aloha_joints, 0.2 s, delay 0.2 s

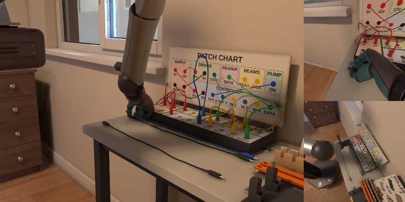R joints 38 85 33 104 -42 -27 17, 523 105 25, 2 64 -77, 100 -2 0, 6, tips 15 32 124, 15 62 125, 7 43 74, -10 40 66, -22 39 59. Torso joints 777. Base. Camera -98 -701 332, 64 73 -25, 75 -66 1
[0.671, 1.475, 0.579, 1.812, -0.736, -0.472, 0.303, 0.06, 0.015, 0.032, 0.124, 0.015, 0.062, 0.125, 0.007, 0.043, 0.074, -0.010, 0.040, 0.066, -0.022, 0.039, 0.059, 0.777, 0.000, 0.000, 0.000]

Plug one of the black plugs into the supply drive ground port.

[0.670, 1.519, 0.572, 1.777, -0.760, -0.476, 0.302, 0.06, 0.015, 0.032, 0.124, 0.015, 0.062, 0.125, 0.007, 0.043, 0.073, -0.010, 0.040, 0.065, -0.021, 0.039, 0.059, 0.777, 0.000, 0.000, 0.000]
